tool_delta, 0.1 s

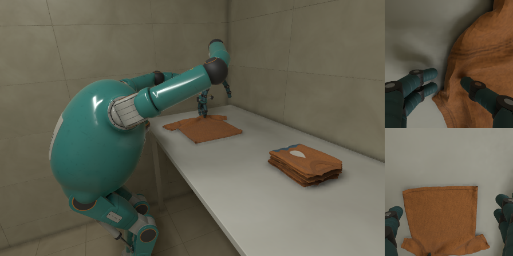R 108 246 1104, -1 100 0, -92 -1 -40, 126, tips 0 -76 145, 12 74 146, -12 74 147. L 54 466 1529, 0 100 1, 33 1 -95, 32, tips 0 25 145, 12 -24 146, -12 -24 147. Base. Camera 490, -2 34 94, 100 5 0

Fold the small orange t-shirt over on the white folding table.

R500500500t500500500i500500500m500500500 L501499499500500500501t500500500i500499500m500498500 B500500500
